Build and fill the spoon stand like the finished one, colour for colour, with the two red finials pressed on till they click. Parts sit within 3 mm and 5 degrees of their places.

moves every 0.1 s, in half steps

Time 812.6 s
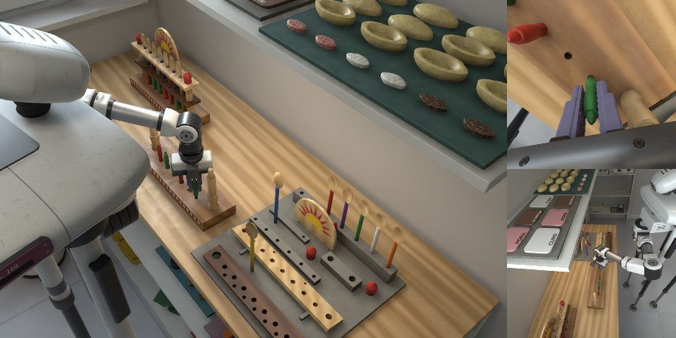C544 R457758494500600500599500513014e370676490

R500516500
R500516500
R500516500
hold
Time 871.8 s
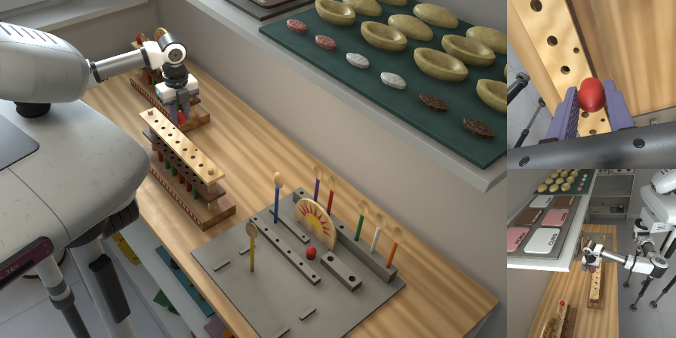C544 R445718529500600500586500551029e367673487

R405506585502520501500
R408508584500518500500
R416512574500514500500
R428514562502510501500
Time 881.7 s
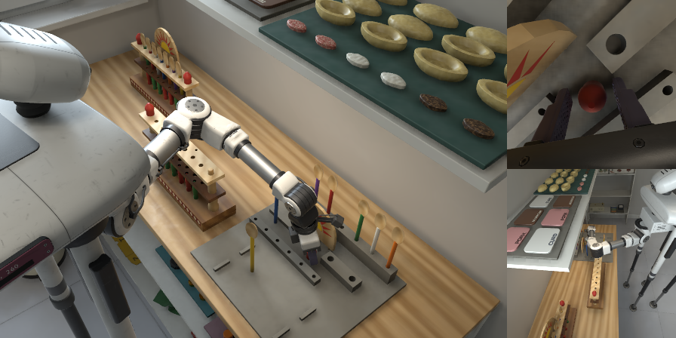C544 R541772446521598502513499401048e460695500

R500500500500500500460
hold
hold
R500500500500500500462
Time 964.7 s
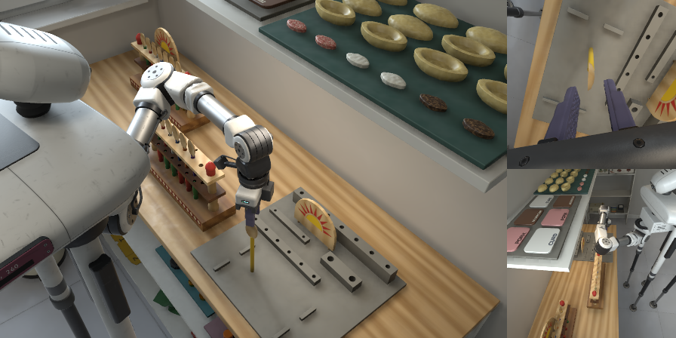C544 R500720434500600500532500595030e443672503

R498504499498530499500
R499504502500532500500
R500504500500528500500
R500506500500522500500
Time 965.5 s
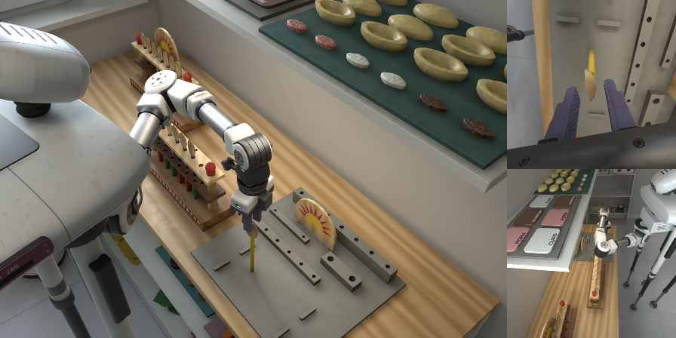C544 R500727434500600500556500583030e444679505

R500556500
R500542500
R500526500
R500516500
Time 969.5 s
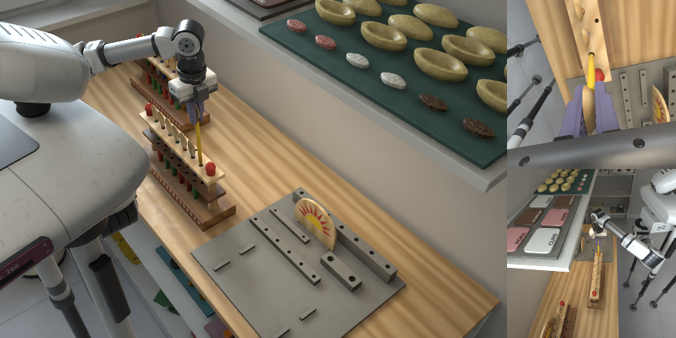C544 R464692492500600500580500560010e377659489

R500514500
R500516500
R500524500
R500534500
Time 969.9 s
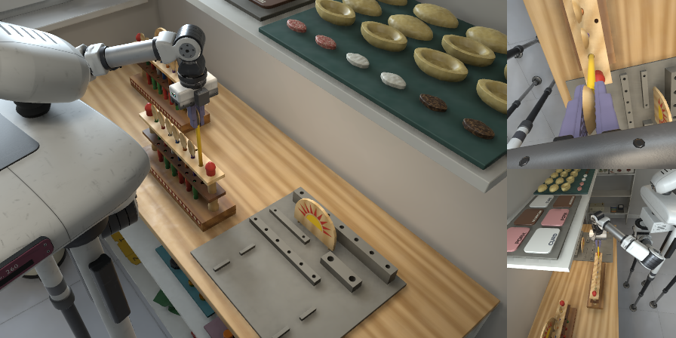C544 R464696492500600500580500560010e377661489

R500546500
R500552500
R500552500
R500546500
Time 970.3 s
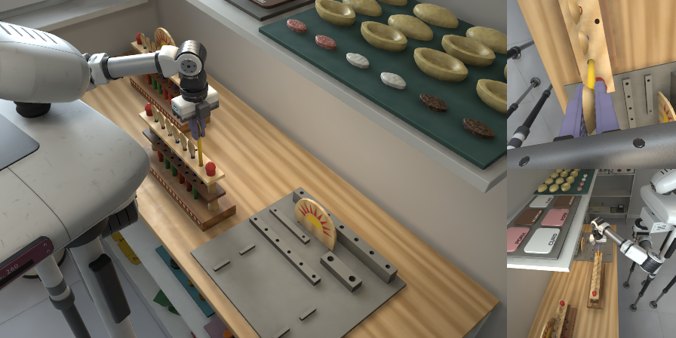C544 R464706492500600500580500560010e375666490

R500536500
R500528500
R500528500
R500534500
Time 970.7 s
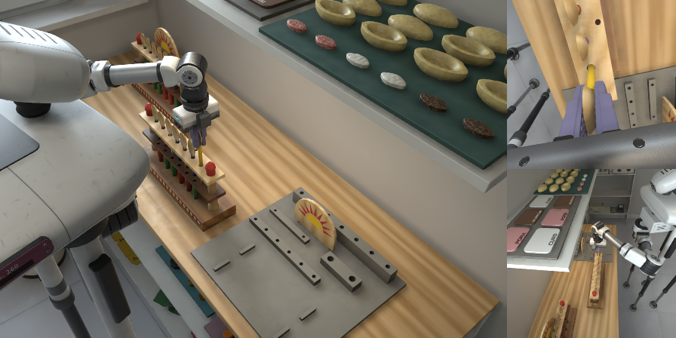C544 R464713492500600500580500560010e375669491

R500544500
R498552499
R500552500
R500548500
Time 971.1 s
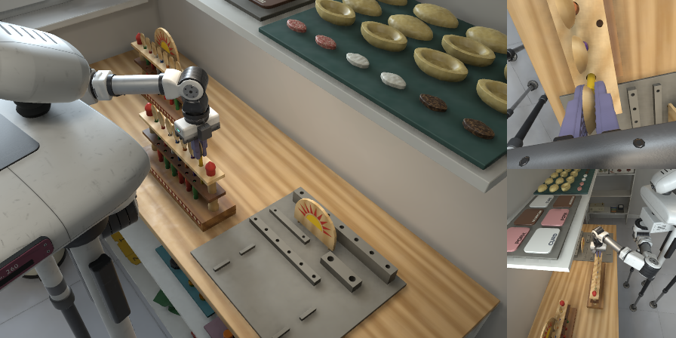C544 R464723492500600500580500560010e374674492

R500538500
R500528500
R500514500
hold
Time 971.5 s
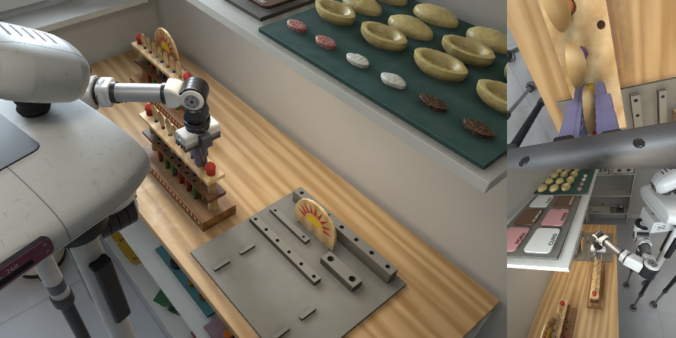C544 R464729492500600500580500560010e374677492

hold
hold
R500500500501500498513
hold
hold
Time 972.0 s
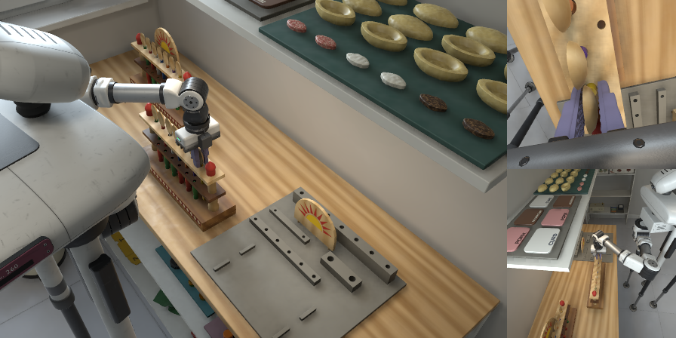C544 R464729492501600500580499560022e373677492

hold
hold
hold
R500490500
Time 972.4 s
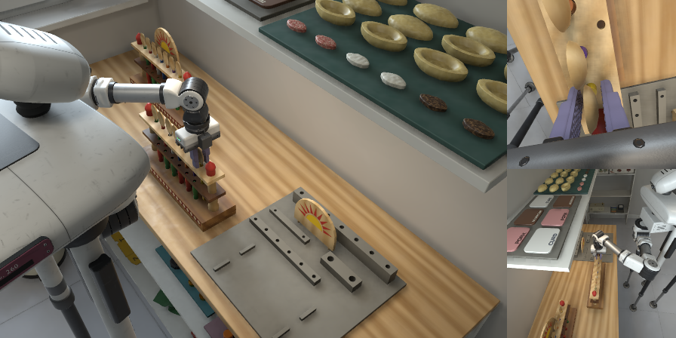C544 R464729492501600500580499560023e373677492

R500470500
R500448500
R500434500
R504432500
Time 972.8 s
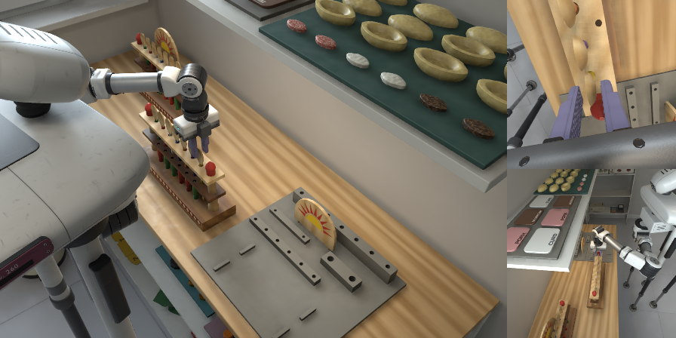C544 R464718492501600501580499560023e374673491

R511440496
R532456488499500502503
R560476479
R587498471
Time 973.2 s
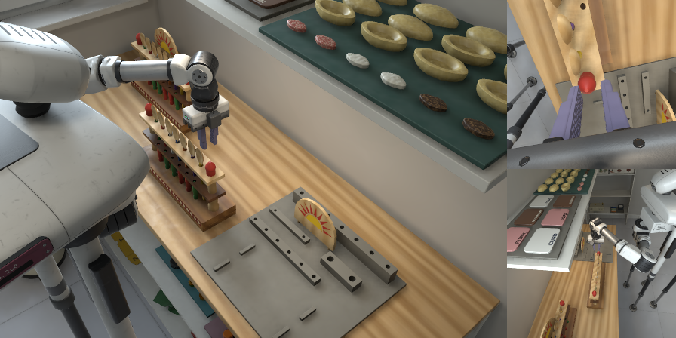C544 R473710489500600500580500560023e381666494

R603520465
R609532461
R612538460
R612542460501498498500
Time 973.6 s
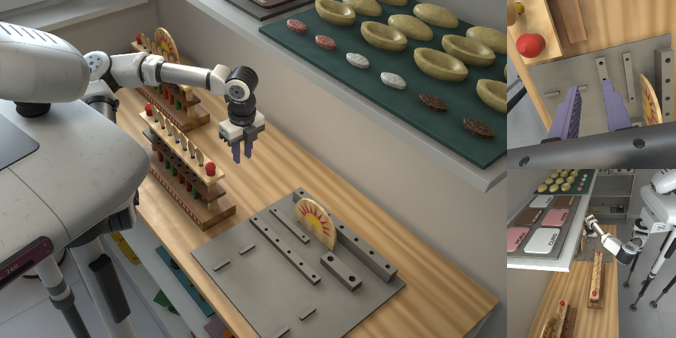C544 R496716481499600500580500560026e405663502

R612542460
R609542461
R609544461
R609546461
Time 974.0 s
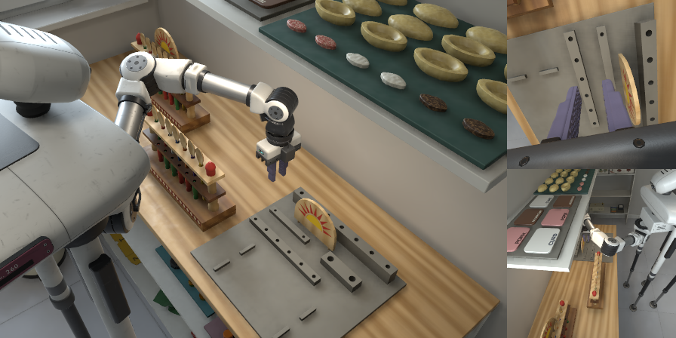C544 R519725473500600500579500561026e431664503

R609546461
R601544464501498498500
R587544471
R567540477
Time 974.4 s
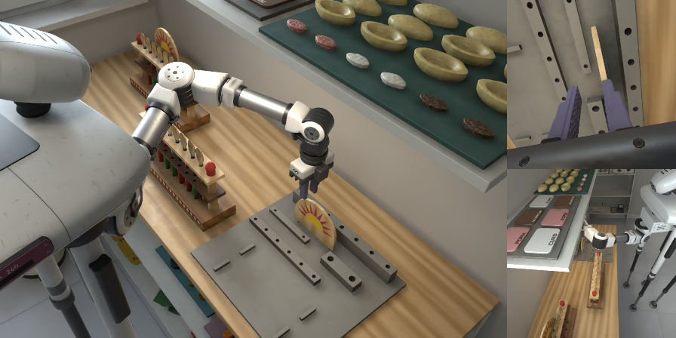C544 R539734466500600501579500562026e453669500

R549532484
R530522492
hold
R502502501
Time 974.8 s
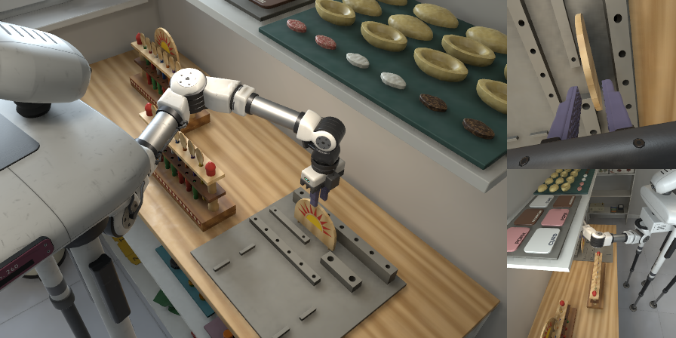C544 R544738464500600501579499562026e460672498

hold
hold
R500512500
R500526500497500501500
R498542499
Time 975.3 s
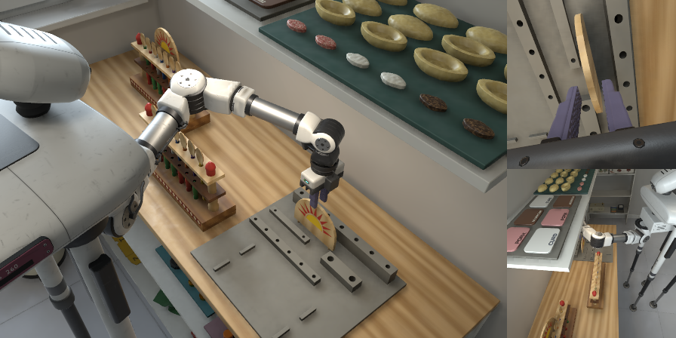C544 R544740464500600500579500562026e460674498

R500550500500500500500
R500546500
R500536500
R500522500
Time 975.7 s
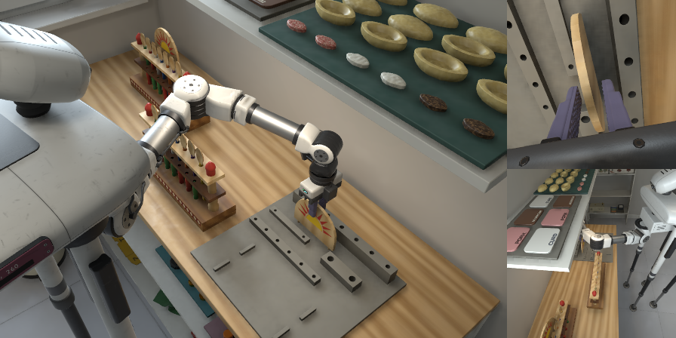C544 R544750465500600500579500562026e461678498

R500512500
R500504500
hold
R500500500500500500475
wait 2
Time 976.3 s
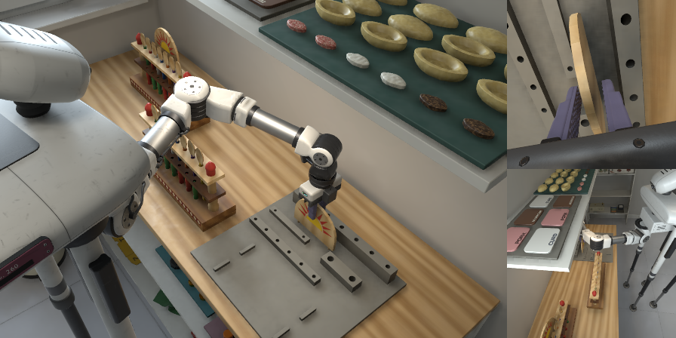C544 R544751465500600500579500562026e461679499

hold
hold
hold
hold
hold
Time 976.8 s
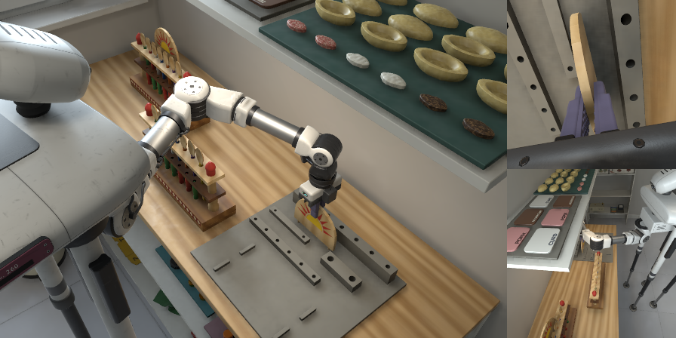C544 R544751465500600500579500562008e461679499

R500482500
R498460499
R494442504
R484434511
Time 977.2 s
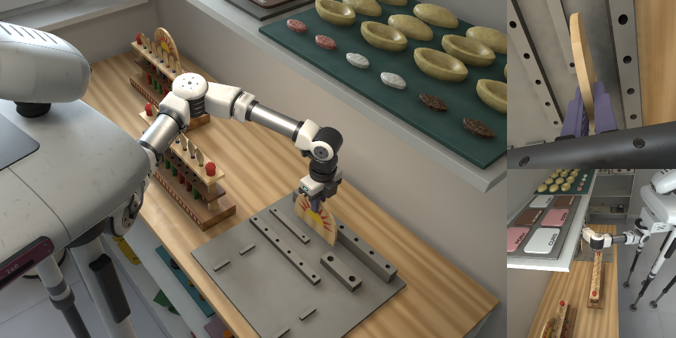C544 R544744465500600500579500562008e460675498

R457432527
R429436545
R413444558
R407452561
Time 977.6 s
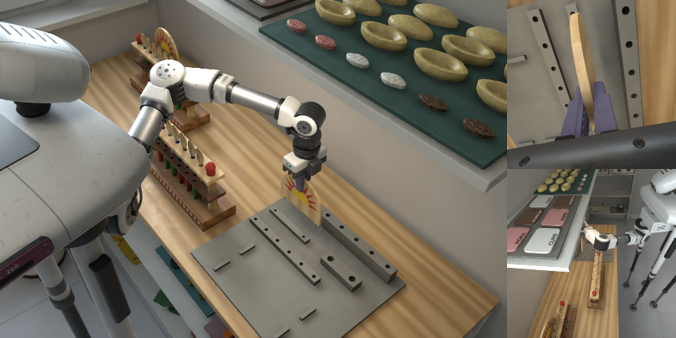C544 R531731473501600500579499562008e445668502

R404458562
R402458562
R402458562
R402458562
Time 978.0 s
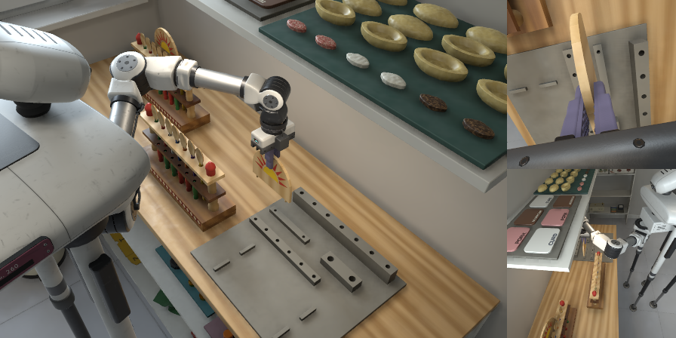C544 R510722485501600500579499561008e421664504

R404460562
R404460562
R403460564500502500500
R402460562
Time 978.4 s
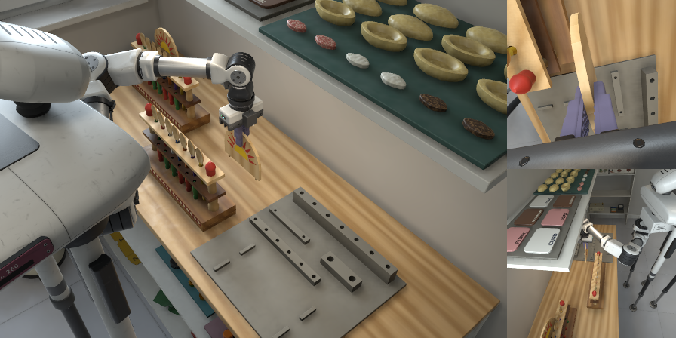C544 R490714498501600500579499561008e399663500

R402460562
R402462562
R401466561
R401472559
